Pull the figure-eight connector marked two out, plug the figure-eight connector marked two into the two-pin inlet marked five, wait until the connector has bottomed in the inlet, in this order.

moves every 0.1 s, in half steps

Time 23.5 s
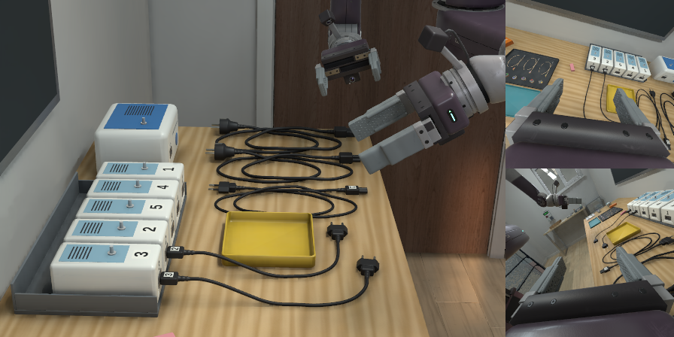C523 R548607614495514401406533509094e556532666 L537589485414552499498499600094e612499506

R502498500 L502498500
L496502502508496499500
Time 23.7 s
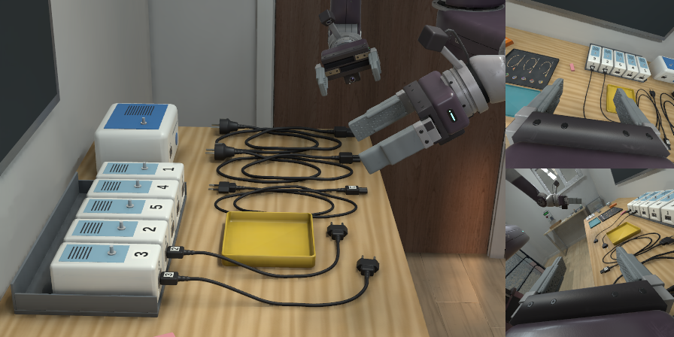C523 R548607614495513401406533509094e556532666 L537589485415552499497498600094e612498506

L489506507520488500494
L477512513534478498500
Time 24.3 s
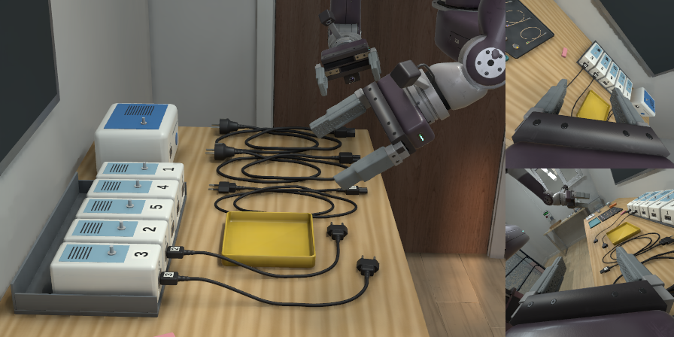C523 R547607614495514401406533509094e556531666 L526595490417556499466451580081e602501507

L464522520556462496496
L466524522556462496500
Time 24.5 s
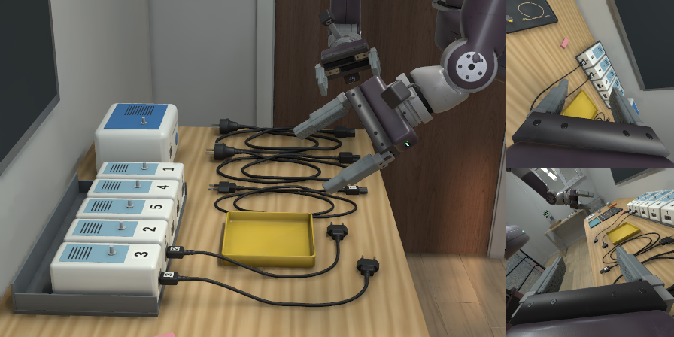C523 R547607614495514401406533509094e556531666 L521598493418557499455436562077e598503508

L464524522554460496497
L464524520554460496500
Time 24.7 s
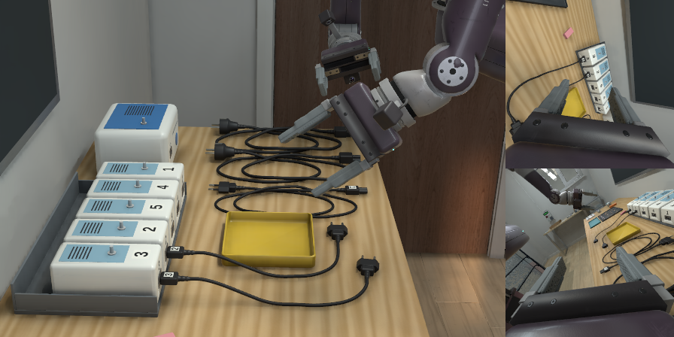C523 R547607614495514401406533509094e556531666 L517601495419559499446426540074e594505509

L464522520554460496496
L464524520554460496500
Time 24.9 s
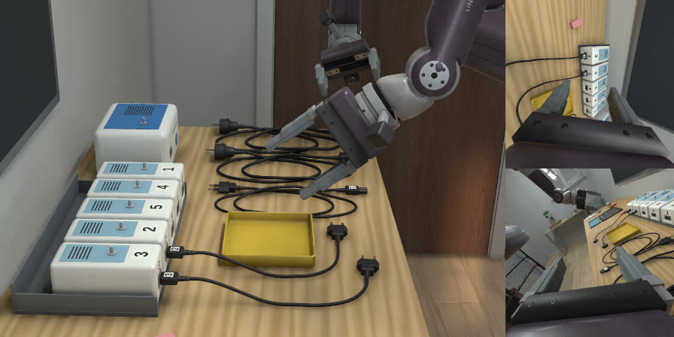C523 R547607614495514401406533509094e556531666 L513604498420560499440421515070e590507510

L464524518554460496496
L466526518552460494500
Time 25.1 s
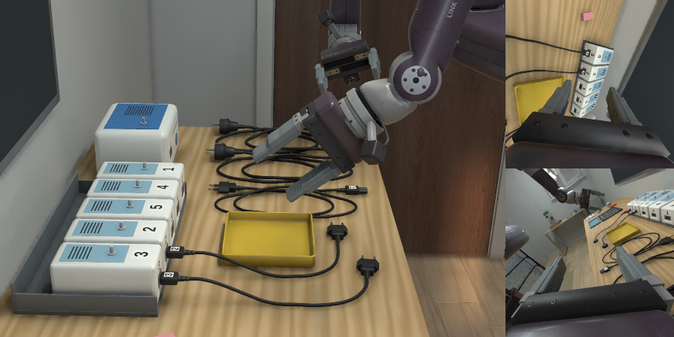C523 R547607614495514401406533509094e556531666 L509606499421561500439421495066e586510511

L466526518552458494497
L466528516552458496500
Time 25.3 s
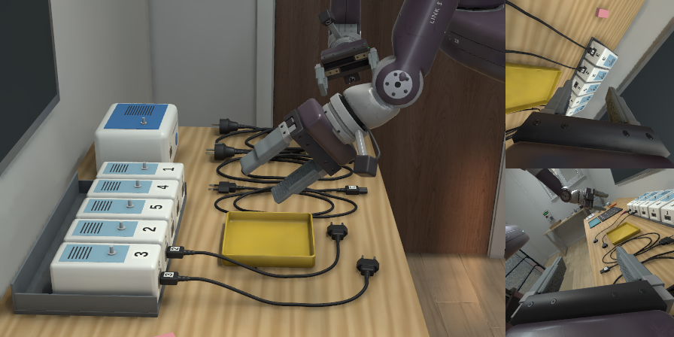C523 R547607614495514401406533509094e556531666 L504610502423563500441428464063e582512512

L466528516552458496496
L466528516552456496500
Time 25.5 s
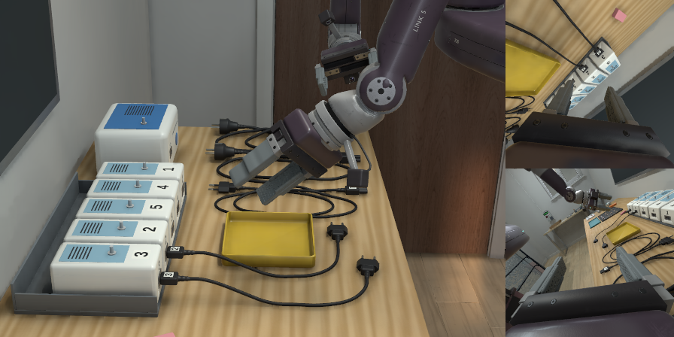C523 R547607614495514401406533509094e556531666 L500614504424565500448438441059e579516513

L467530514550456494496
L469532514550456494500
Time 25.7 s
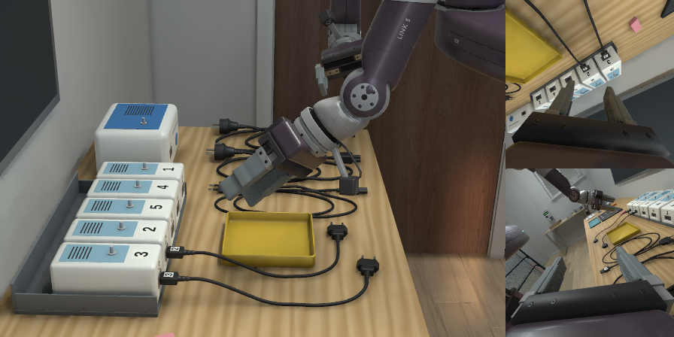C523 R547607614495514401406533509094e556531666 L496617506425566500458453422055e575519514

L469532512550456496500
L471532509546458497500
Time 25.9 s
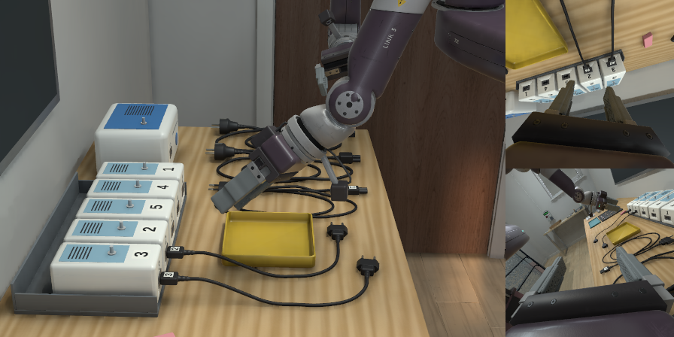C523 R547607614495514401406533509094e556531666 L492621507426567500472470409055e572523515

L476530505540462495496
L482524502534468496500
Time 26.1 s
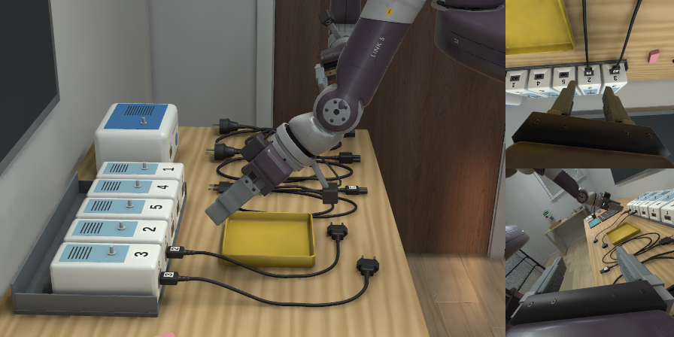C523 R547607614495514401406533509094e556531666 L489625508427569500484484403051e570527515

L486520502528474499500
L490516501522480499500
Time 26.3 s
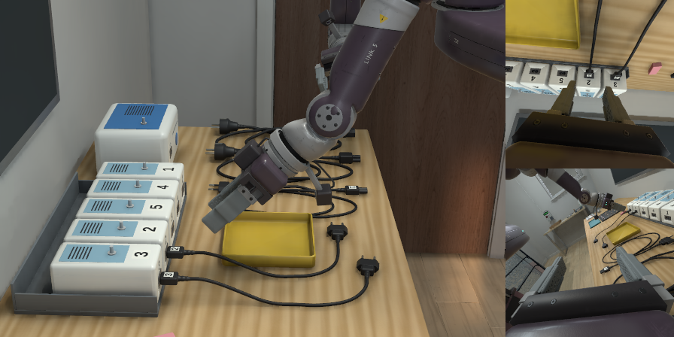C523 R547607614495514401406533509094e556531666 L487627508428569501494494400051e568530515

L494512501516486498500
L498506498508492499500
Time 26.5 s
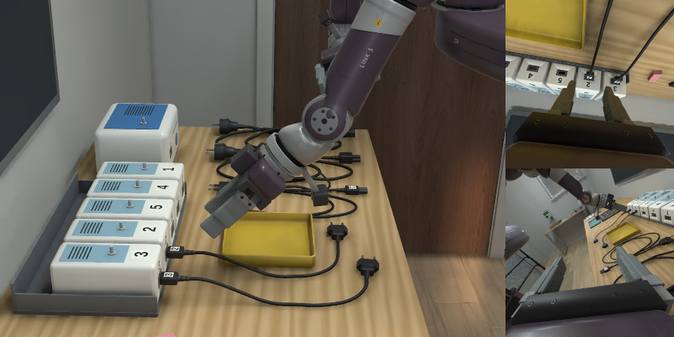C523 R547607614495514401406533509094e556531666 L486628508428570501498499400051e567531515

hold
hold
L502498500500500500500
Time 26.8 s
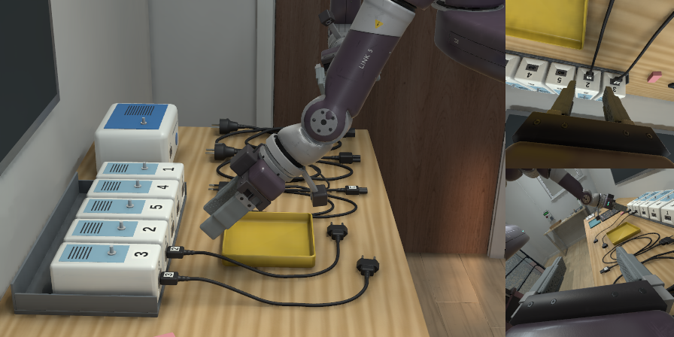C523 R547607614495513401406533509094e556531666 L486629508428570501499500400051e567532515

hold
L500502500
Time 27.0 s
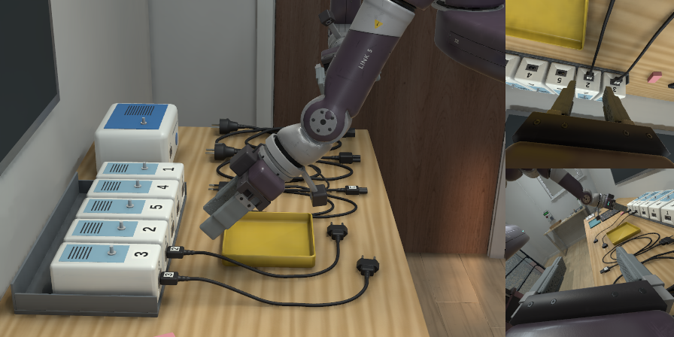C523 R547607614495513401406533509094e556531666 L486629508428570501499500400051e567532516

L490514499
L476526501
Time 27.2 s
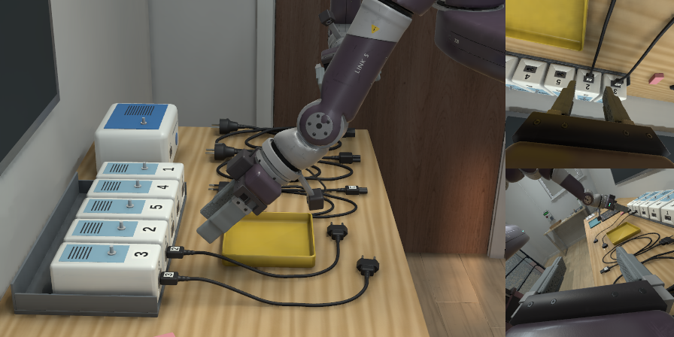C523 R548607614495514401406533509094e556531666 L484631508428570501499500400051e566534516

L466536500
L464542498
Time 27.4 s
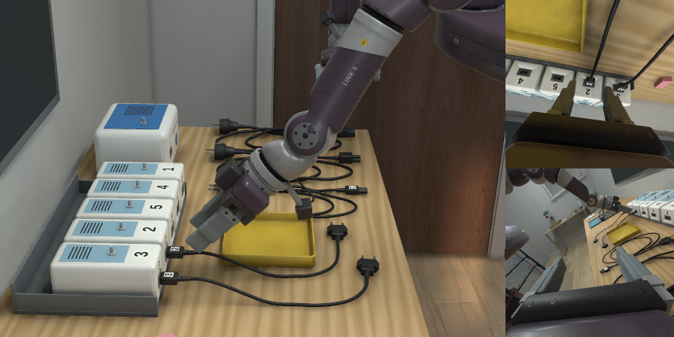C523 R547607614495514401406533509094e556531666 L480636508429570501499500400051e565540516

L468540500
L474532499
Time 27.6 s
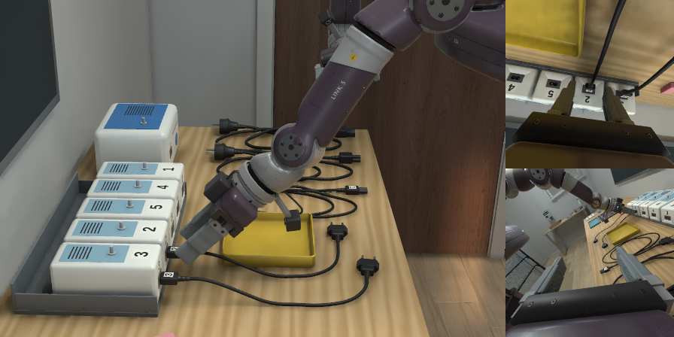C523 R547607614495514401406533509094e556531666 L476640508429570501499500400051e563547516

L484522498500500502500
L490512499
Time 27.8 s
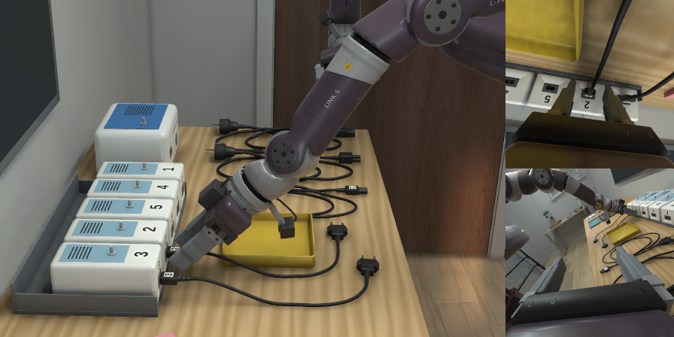C523 R547607614495514401406533509094e556531666 L475643508428570501498500400051e563551516

L494506499
L498504498
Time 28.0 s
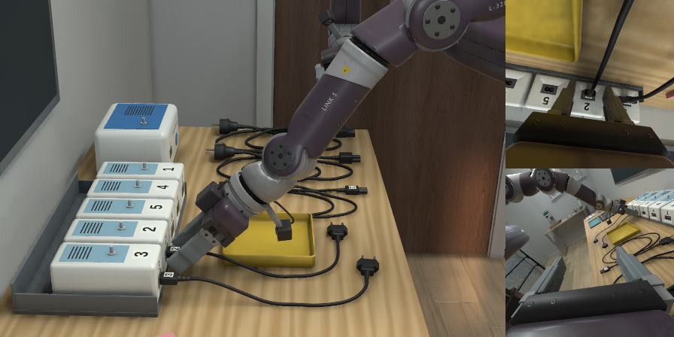C523 R547607614495514401406533509094e556531666 L474644508428570501498500400051e563553516

hold
hold
hold
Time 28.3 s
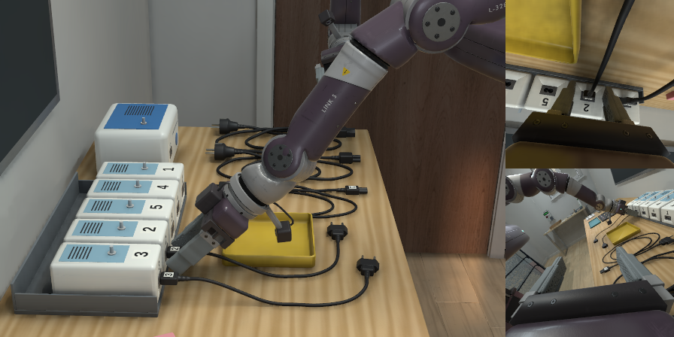C523 R547607614495514401406533509094e556531666 L474644508428570501499500400051e563553516

L502496500500500500460
L502496500500500500460
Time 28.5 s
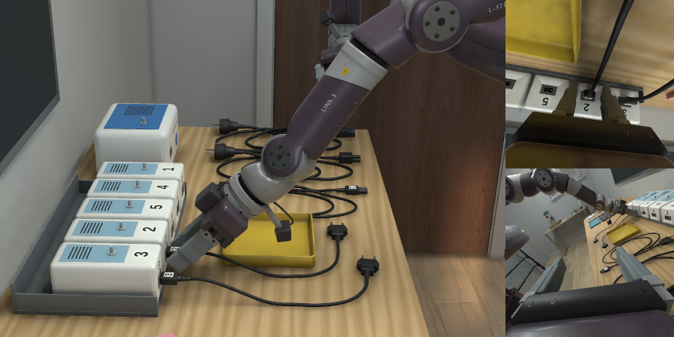C523 R547607614495513401406533509094e556531666 L474643508428570501499500400027e563553516

L502498500500500500460
L504498500500500500481
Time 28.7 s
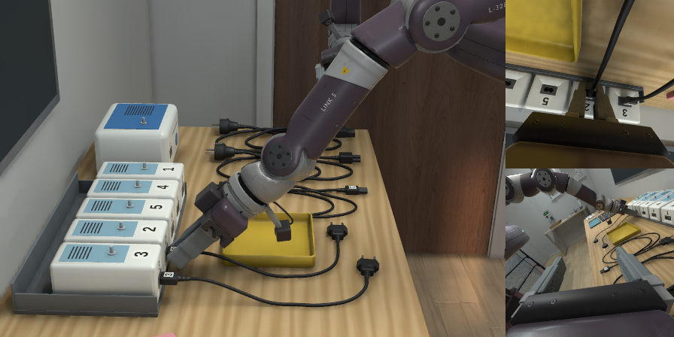C523 R548607614495513401406533509094e556531666 L474643508428570501499500400019e563553516

hold
hold
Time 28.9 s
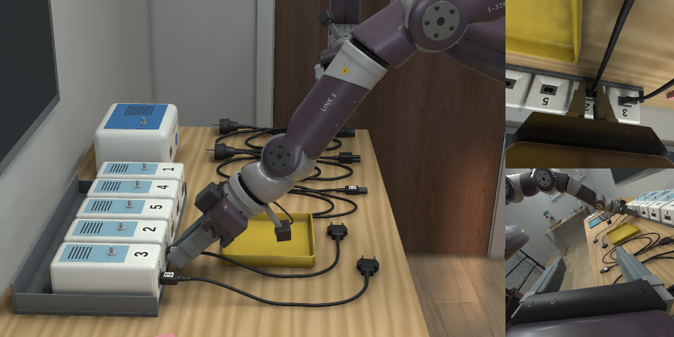C523 R547607614495513401406533509094e556531666 L474643508428570501498500400019e563553516

hold
L510500499
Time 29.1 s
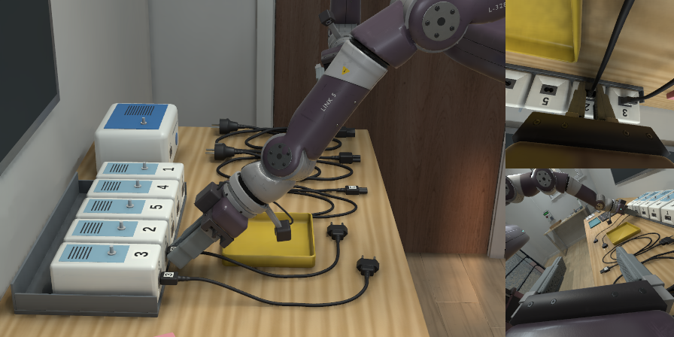C523 R547607614495514401406533509094e556531666 L474643508428570501498500400019e563553516

L516500498
L526500499
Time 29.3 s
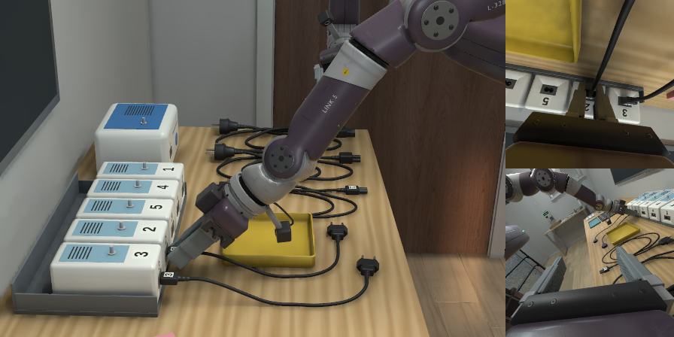C523 R547607614495514401406533509094e556531666 L474644508428569501498500400019e563553516

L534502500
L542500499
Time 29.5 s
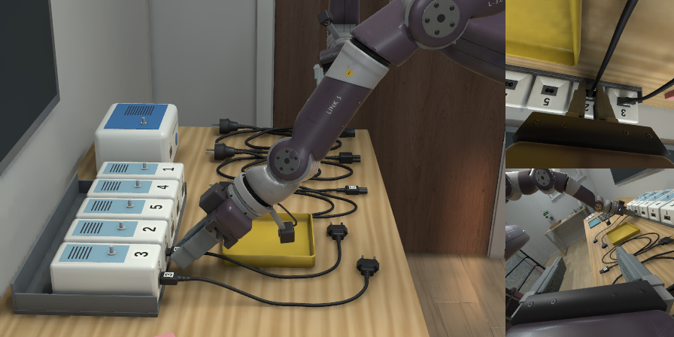C523 R547607614495514401406533509094e556531666 L476644508427569501499500400019e563552516

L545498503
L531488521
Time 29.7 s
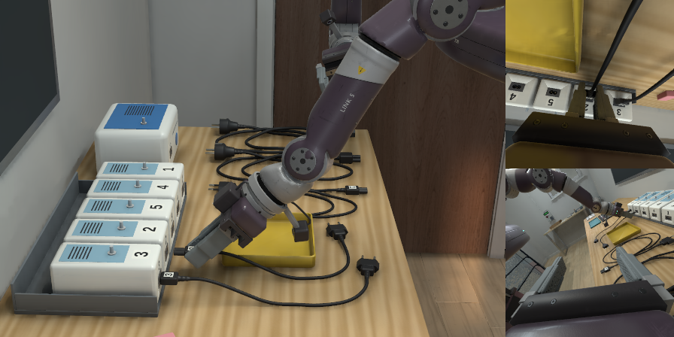C523 R548606614495513401406533509094e556531666 L481643509428569501499500400019e565549516

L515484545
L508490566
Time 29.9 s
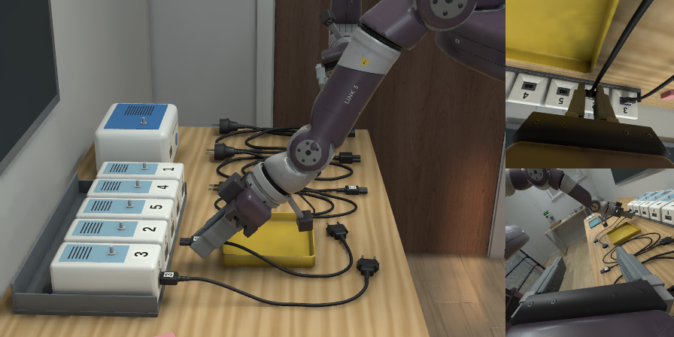C523 R548606614495513401406533509094e556531666 L482642513428570501499500400019e565546519

L502498572
L499506559
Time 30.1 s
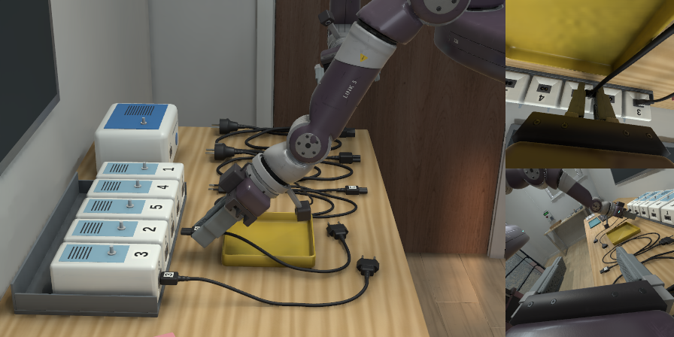C523 R547607614495513401406533509094e556532666 L481642523428570501499500400019e565546524

L496512539
L496508519
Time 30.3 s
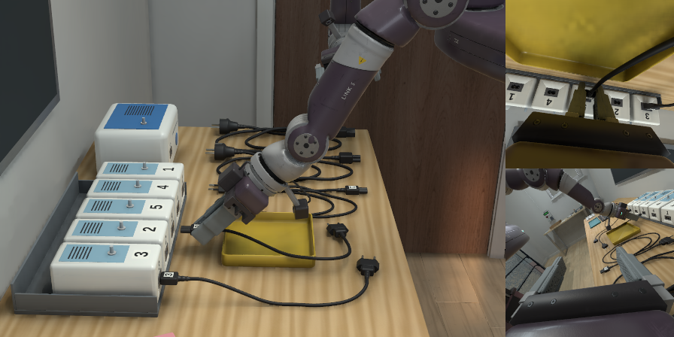C523 R547607614495513401406533509094e556531666 L481643526429570501499500400019e565548527

L497500506
L496498500
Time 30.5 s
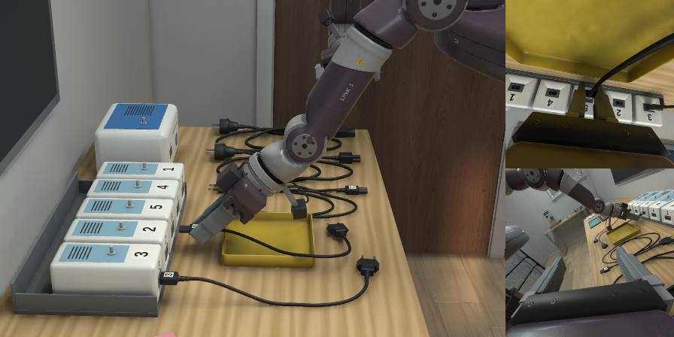C523 R547607614495514401406533509094e556531666 L480644527428570501499500400019e565549528

L498498498
L500498498
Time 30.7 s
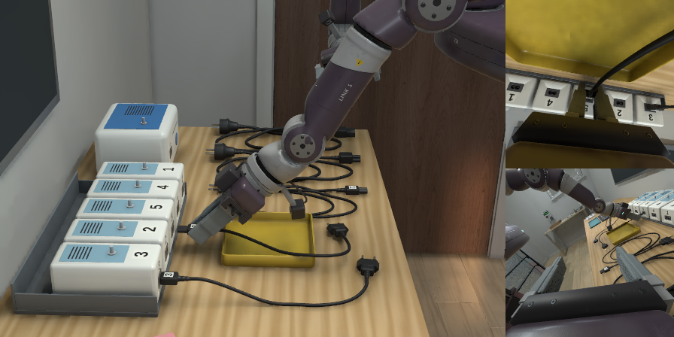C523 R547607614495514401406533509094e556531666 L480644527428570501499500400019e565549528

hold
hold
L500498498
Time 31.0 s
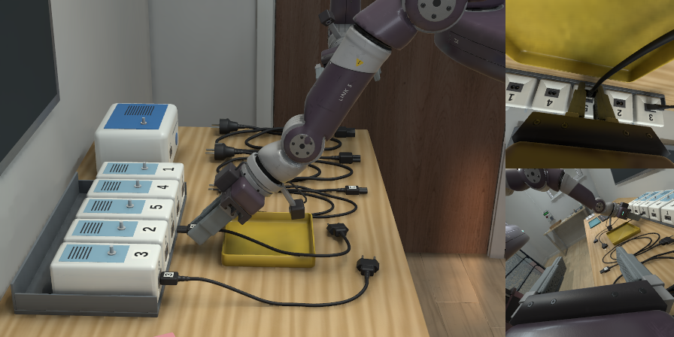C523 R547607614495513401406533509094e556531666 L479644527428570501499500400019e565549528

hold
hold
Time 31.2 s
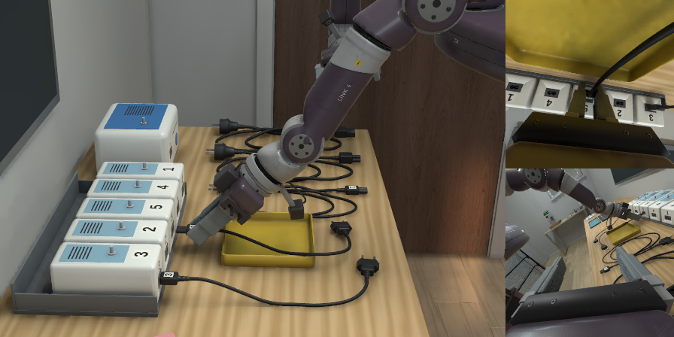C523 R547607614495513401406533509094e556531666 L479644527429570501498500400019e565550528

L502496500
hold
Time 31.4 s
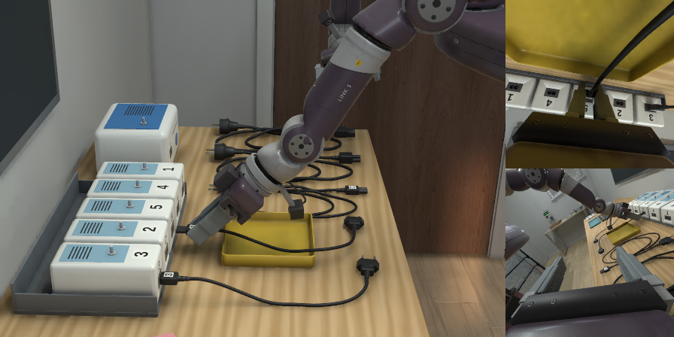C523 R547607614495513401406533509094e556531666 L479644527428570501499500400019e565550528

hold
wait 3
L504496498
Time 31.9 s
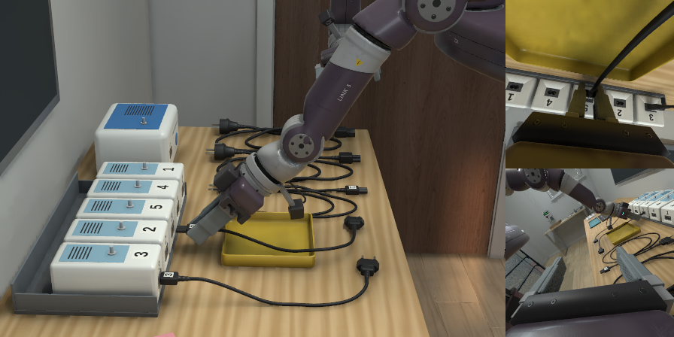C523 R547607614495513401406533509094e556531666 L479644527428570501499500400019e565550528

hold
hold
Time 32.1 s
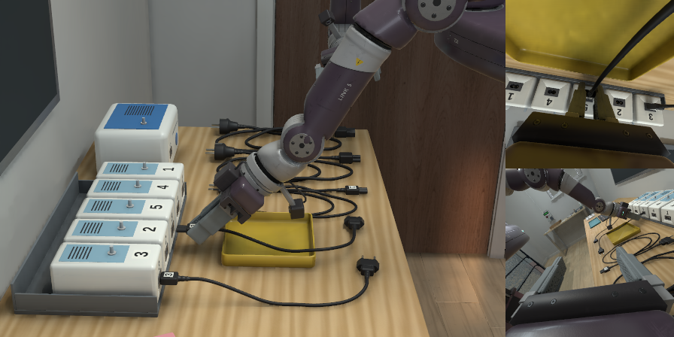C523 R547607614495513401406533509094e556531666 L479643527428570501499500400019e565549528

hold
L502496500
L500494500
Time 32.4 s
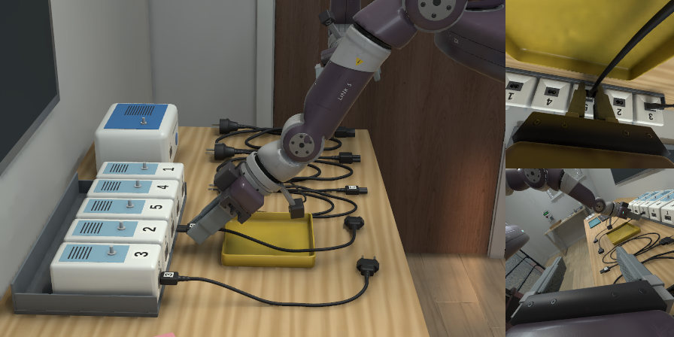C523 R547607614495513401406533509094e556531666 L479643527428570501499500400019e565549528

L496494500
L492496499
